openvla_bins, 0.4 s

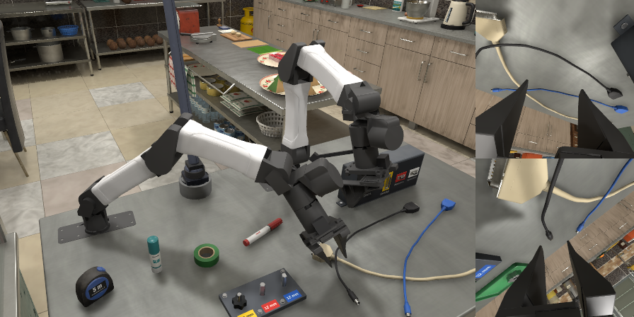R 221 223 844, 53 85 -4, 85 -53 3, 36. L 303 97 962, 25 92 29, 61 -39 69, 75. Camera 679, 0 -86 -50

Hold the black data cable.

135 143 133 122 122 125 93 128 128 128 128 128 128 255
